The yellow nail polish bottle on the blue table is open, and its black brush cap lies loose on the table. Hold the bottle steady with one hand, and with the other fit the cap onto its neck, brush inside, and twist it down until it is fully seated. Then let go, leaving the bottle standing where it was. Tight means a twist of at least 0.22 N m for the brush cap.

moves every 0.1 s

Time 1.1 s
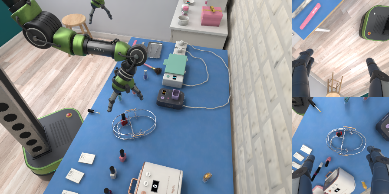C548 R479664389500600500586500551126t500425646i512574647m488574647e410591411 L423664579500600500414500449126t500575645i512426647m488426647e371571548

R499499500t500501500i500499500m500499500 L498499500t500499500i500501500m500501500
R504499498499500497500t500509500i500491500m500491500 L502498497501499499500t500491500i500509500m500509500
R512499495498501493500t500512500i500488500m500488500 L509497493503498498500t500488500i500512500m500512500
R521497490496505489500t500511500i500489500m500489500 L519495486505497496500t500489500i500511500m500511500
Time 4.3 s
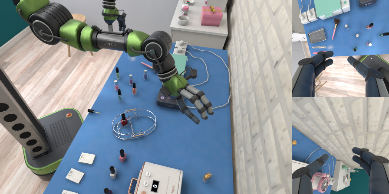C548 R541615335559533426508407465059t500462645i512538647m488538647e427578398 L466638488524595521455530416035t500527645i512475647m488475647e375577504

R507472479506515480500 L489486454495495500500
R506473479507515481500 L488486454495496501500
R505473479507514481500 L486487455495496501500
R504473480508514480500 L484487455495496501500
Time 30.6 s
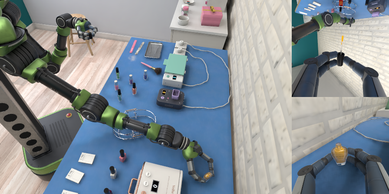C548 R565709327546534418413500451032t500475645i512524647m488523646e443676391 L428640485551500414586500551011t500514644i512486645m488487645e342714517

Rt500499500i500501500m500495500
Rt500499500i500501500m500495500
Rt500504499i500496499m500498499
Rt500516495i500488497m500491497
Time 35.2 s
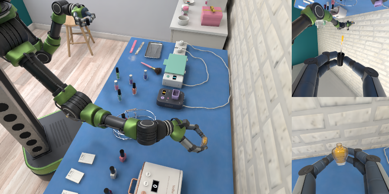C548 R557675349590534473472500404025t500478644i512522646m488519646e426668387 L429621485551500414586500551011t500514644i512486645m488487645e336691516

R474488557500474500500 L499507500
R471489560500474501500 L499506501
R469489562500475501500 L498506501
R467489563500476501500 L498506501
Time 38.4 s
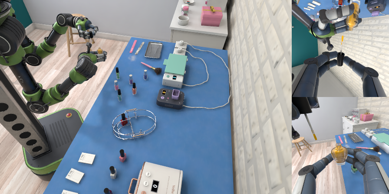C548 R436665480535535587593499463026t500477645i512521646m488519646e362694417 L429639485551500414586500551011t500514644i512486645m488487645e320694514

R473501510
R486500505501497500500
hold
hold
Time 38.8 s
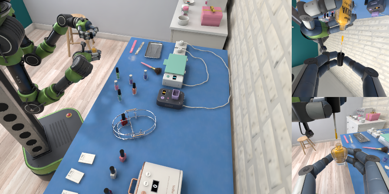C548 R429665482531534589594500467026t500477645i512521646m488519646e358694416 L429640485551500414586500551011t500514644i512486645m488487645e320694514

R498499500500499500500
hold
hold
hold
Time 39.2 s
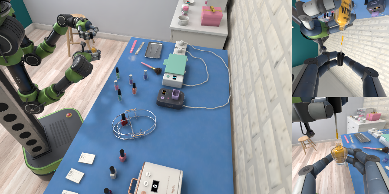C548 R429665483530535589595500468026t500477645i512521646m488519646e358694416 L429640485551500414586500551011t500514644i512486645m488487645e320694514

hold
R500500500 L499499499
R500501499 L500499499
hold
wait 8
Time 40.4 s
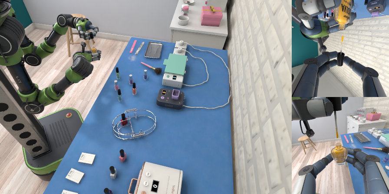C548 R429666482530535589595500468026t500477645i512521646m488519646e358694416 L429639485551500414586500551011t500514644i512486645m488487645e320694514

L498501499497499499500
L497503498494499498500
L497508498494500498500
L497512499
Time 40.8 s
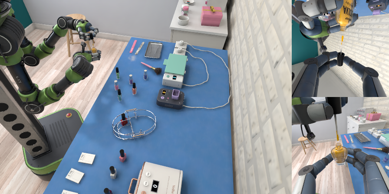C548 R429666482530535589595500468026t500477645i512521646m488519646e358694416 L429641485551495414586501551011t500514644i512486645m488487645e317694513

L498515499
L498516500
L499517500
L499518500
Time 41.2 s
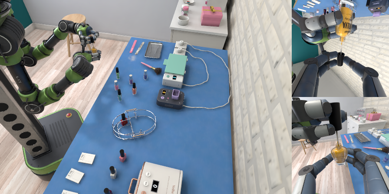C548 R429666482530535589595500468026t500477645i512521646m488519646e358694416 L429646485551494414586501551011t500514644i512486645m488487645e313694513

L499516500
L499514500
hold
hold
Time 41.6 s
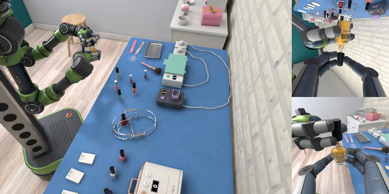C548 R429666482530535589595500468026t500477645i512521646m488519646e358694416 L429650485551494414586501551011t500514644i512486645m488487645e310694512

R499499500
hold
hold
hold
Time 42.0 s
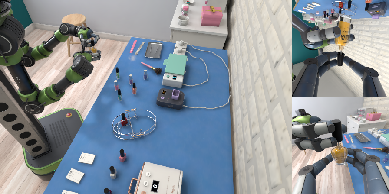C548 R429666482530535589595500468026t500477645i512521646m488519646e358694416 L429650485551494414586501551011t500514644i512486645m488487645e310694512

hold
hold
hold
hold
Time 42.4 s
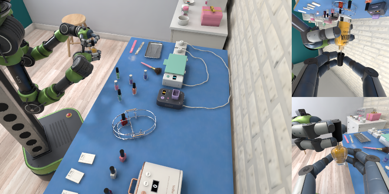C548 R429666482530535589595500468026t500477645i512521646m488519646e358694416 L429650485551494414586501551011t500514644i512486645m488487645e310694512

hold
L499501499501500503500
L500503498502500506500
L500505498502500507500
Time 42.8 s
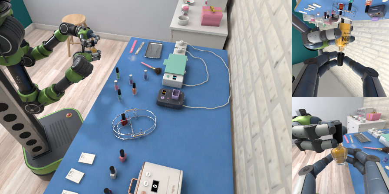C548 R429666482530535589595500468026t500477645i512521646m488519646e358694416 L429651485551496414586503551011t500514644i512486645m488487645e311694512

L501506499502500507500
L500507499502500505500
L499506499
L498504500
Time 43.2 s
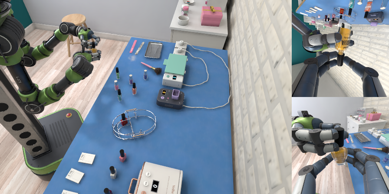C548 R429666482530535589595500468026t500477645i512521646m488519646e358694416 L429653484551501414586507551011t500515644i512486645m488487645e312694512

L497503500i500519492
L496502501
L496502501
L496502501
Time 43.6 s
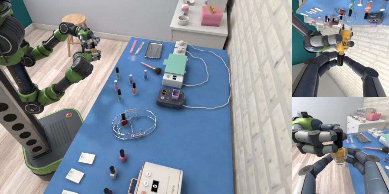C548 R429666482530534589595500468026t500477645i512521646m488518646e358694416 L429654485551502414586508551011t500515644i512486645m488487645e311694512

Rt500527488i500479492m500481492 L497502500499500498500
L498502500498500496500
L499503500498500494500
L500503500497500493500
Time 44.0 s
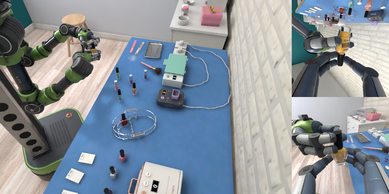C548 R429666482530535589595500468025t500477645i512521646m488518646e358694416 L428654485551498414586504551011t500515644i512487645m488487645e309694512

L500502499497500493500
L499502499
hold
hold
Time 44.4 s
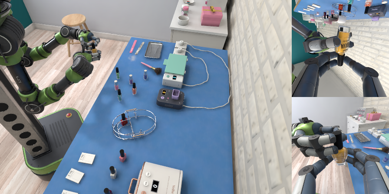C548 R429666482530535589595500468025t500477644i512521646m488519646e358694416 L429655485551493414586501551011t500515644i512487645m488487645e308694512

hold
hold
hold
hold
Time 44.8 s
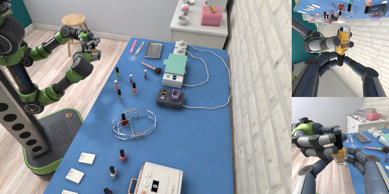C548 R429666482530535589595500468025t500477644i512521646m488519646e358694416 L429655485551493414586501551011t500515644i512487645m488487645e307694512

hold
hold
Lt500479490
hold
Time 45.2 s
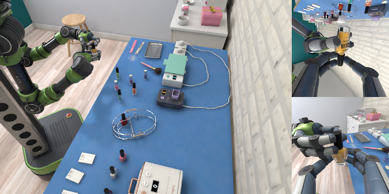C548 R429666482530535589595500468025t500477644i512521646m488519646e358694416 L429655485551493414586501551011t500515644i512487645m488487645e307694512

Lt500488495i500510496m500510496
Lt500499500i500501500m500501500
Lt500501500i500499500m500499500
Lt500503500i500498500m500498500
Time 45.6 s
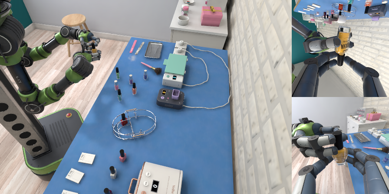C548 R429666482530535589595500468025t500477644i512521646m488519646e358694416 L429655485551493414586501551015t500517644i512485646m488485646e307694512

Lt500503500i500497500m500497500
Lt500506500i500493500m500493500
Lt500506501i500493501
L499499500m500494501
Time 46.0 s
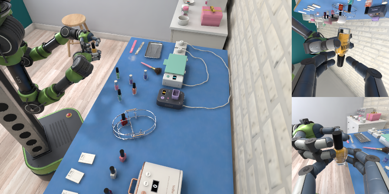C548 R429666482530534589595500468025t500477644i512521646m488519646e358694416 L429655484551493414586501551027t500523645i512479646m488479646e307694512

Li500497501
Li500498500
Lt500501500
Li500499500m500499500
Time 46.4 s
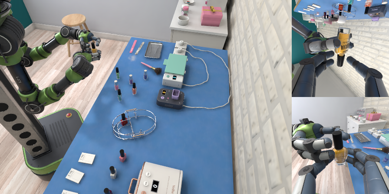C548 R429666482530535589595500468025t500477644i512521646m488519646e358694416 L429655485551493414586501551031t500525645i512477646m488477647e307694512

R501500497500502499500 L501500497502499500500
R506501491499505498500 L506500490505496501500
R513502482498509496500 L512500481509493503500
R521503472497513494500 L519500472513490505500
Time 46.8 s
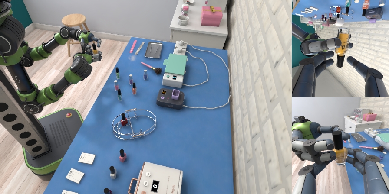C548 R432666479536535586593497462025t500477644i512521646m488519646e357694416 L431656481555500416584500555032t500525645i512476646m488476647e308694512

R527504465496516492500 L524501466515488506500
R530504462496517491500 L527501462516486508500
R531505460496518490500 L528501460516485509500
R531506460497519490500 L529501460516484510500
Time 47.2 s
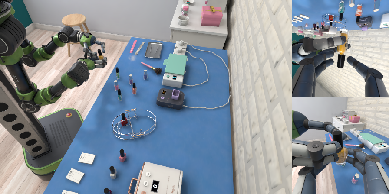C548 R442668467555533577583487446025t500477644i512521646m488519646e355694418 L440657469565519426575497566032t500525645i512476646m488476647e318694511

R532506459498519489500 L529501460515483511500
R532506459498519489500 L530501460514483513500
R532506459498519489500 L530502459512484514500
R532506459498519489500 L530503458511484515500
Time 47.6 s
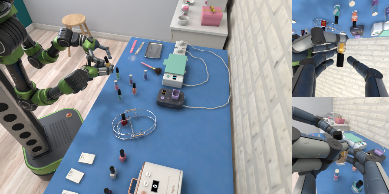C548 R454670454573527563569476431025t500477644i512521646m488519646e352693420 L451659457572538443563496577032t500525645i512476646m488476647e334691503

R533506459499519488500 L530504458510484516500
R533507459500519488500 L531504458509485517500
R533507459500519487500 L531504457507486518500
R533508459500519487500 L532505457506486519500
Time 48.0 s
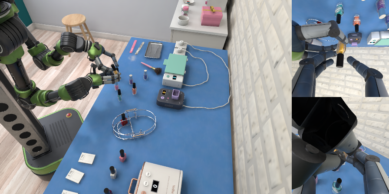C548 R465672440587517547550469419025t500477644i512521646m488519646e350693422 L461661444571557459550499586032t500525645i512476646m488476647e351682489

R533507459501519487500 L532506457505487520500
R534508459501518487500 L533506458503487521500
R534507459502518487500 L533506458502488522500
R534507459502518486500 L534506458501489522500
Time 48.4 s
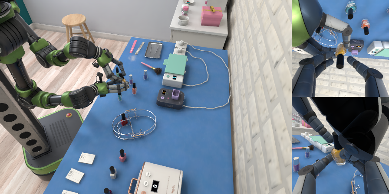C548 R475674429595505531531465412025t500477644i512521646m488519646e351693424 L471664432563571469538505592032t500525645i512476646m488476647e367666474

R531507463503516487500 L531506462500491520500
R525506469502513489500 L525505470499493517500
R517504478502510492500 L516503480494487515500
R509501488 L508501489484473515500
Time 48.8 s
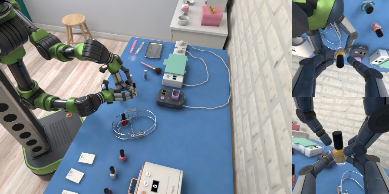C548 R485676417598491516511464407025t500478644i512521646m488519646e353693423 L480666420549583475523515596032t500525645i512476646m488476647e379645465

L503500496475458516500
L500499500470448517500
L499499502468444518500
L498498502468443518500
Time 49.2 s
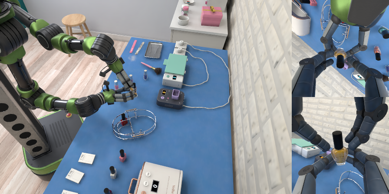C548 R486676416599490514509465407025t500478644i512521646m488519646e354693423 L481667419549583474467545583032t500525645i512476646m488476647e387630464

L498498502467442518500
L497498502467442519500
L497498502467442519500
L497499502467442519500
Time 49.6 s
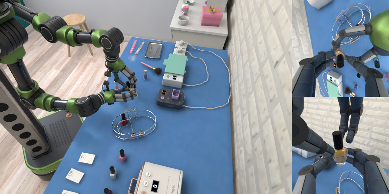C548 R486676416599490514510465407025t500478644i512521646m488519646e353693423 L481666420549584475420554526032t500525645i512476646m488476647e392622468

L498499502466442519500
L498500501466442518500
L498499501466442518500
L498499501466443518500
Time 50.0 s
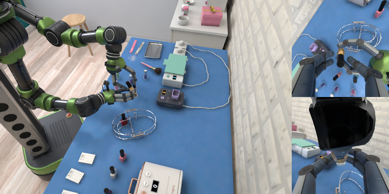C548 R486676416599490514510465407025t500478644i512521646m488519646e354693423 L481667420549584476418535455032t500525645i512476646m488476647e392631475

L498499501465443518500
L497499501465442517500
L497500501465442517500
L497499500466442517500
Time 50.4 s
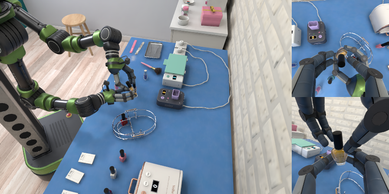C548 R486676416599490514510465407025t500478644i512521646m488519646e354693423 L481667420548584476461496408032t500525645i512476646m488476647e387647481

L497499500466442517500
L497499500466442517500
L497499499465442517500
L498499499465442516500
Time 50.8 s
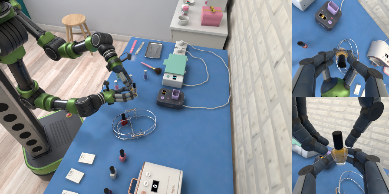C548 R486676416599490514510465407025t500478644i512521646m488519646e354693423 L481667420547585476527460412032t500525645i512476646m488476647e378659482

L498498499470451513500
L498497499480467508500
hold
hold
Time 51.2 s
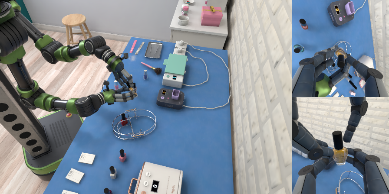C548 R486676416599490514510465407025t500478644i512521646m488519646e354693423 L481666420548584474558448438032t500525645i512476646m488476647e373664481

hold
hold
hold
hold
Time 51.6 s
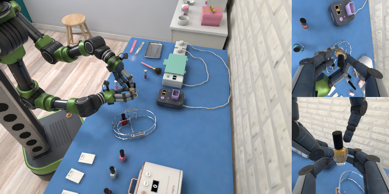C548 R486676416599490514510465407025t500478644i512521646m488519646e354693423 L481666420548584474559447439032t500525645i512476646m488476647e373664481

hold
hold
L498500501
hold
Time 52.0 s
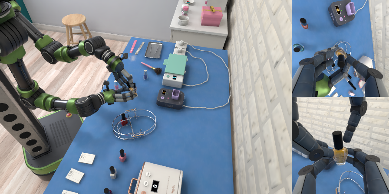C548 R486676416599490514510465407025t500478644i512521646m488519646e354693423 L481667420548584475559448439032t500525645i512476646m488476647e373664481

hold
hold
hold
hold
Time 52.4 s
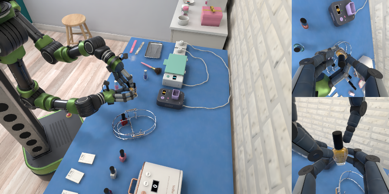C548 R486676416599490514510465407025t500478644i512521646m488519646e354693423 L481667420548584475559448439032t500525645i512476646m488476647e373664481

hold
hold
hold
L499496500t500498500i500502500m500502500
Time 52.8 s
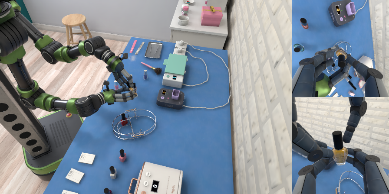C548 R486676416599490514510465407025t500478644i512521646m488519646e354693423 L481667420548584475559448439032t500525645i512476646m488476647e373664481

L499495499t500496500i500505500m500505500
L499495499t500496500
L499496499t500496500i500505500m500505500
Lt500496500i500505500m500505500
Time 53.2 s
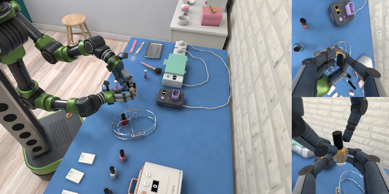C548 R486676416599490514510465407025t500478644i512521646m488519646e354693423 L481666420548584475559448439022t500520645i512482646m488481647e373664481

Lt500496500i500505500m500505500
Lt500496500i500505500m500505500
Lt500496500i500505500m500505500
Lt500496500i500505500m500505500
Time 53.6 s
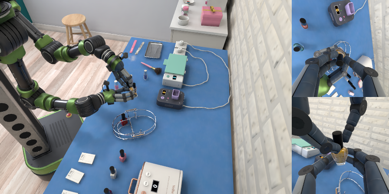C548 R486676416599490514510465407025t500478644i512521646m488519646e354693423 L481665420548584475559448439013t500516645i512486647m488486647e373664480

L499499501501503499500t500496500i500505500m500505500
L499499501510517495500t500499500i500501500m500501500
L499500501520534490500t500490496i500507497m500508497
L499500501528549485500t500480490i500515493m500515493
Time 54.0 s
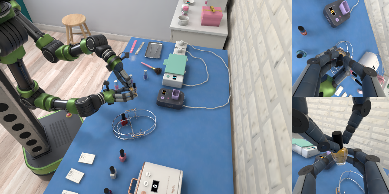C548 R486676416599490514510465407025t500477644i512521646m488519646e354693423 L481666420548584476542454422008t500515645i512489646m488489647e375662481

L499499500532558482500t500473485i500520490m500520490
L499498500534562481500t500475486
L499498500534564481500t500475486m500520490
L499497500535564481500t500476487
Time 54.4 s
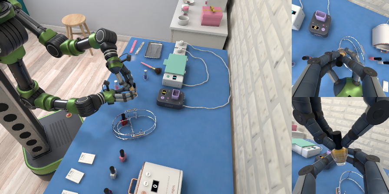C548 R486676416599490514509464407025t500477644i512521646m488519646e353693423 L481666420549584476475487404006t500513644i512490646m488490646e383654482

L498498501535564482500
R498498500 L498497500536564482500
L497498500536564482500
L497498500536564482500
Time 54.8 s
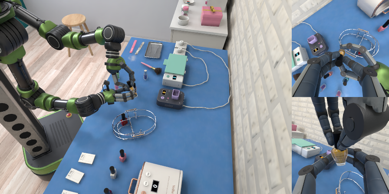C548 R486676416599490514509465407025t500478644i512522647m488519646e354693423 L481666420550583475422530445006t500513644i512490646m488490646e390638478

L497498501536564482500
L497498501537564482500
L497498501537563482500
L497498501538563482500
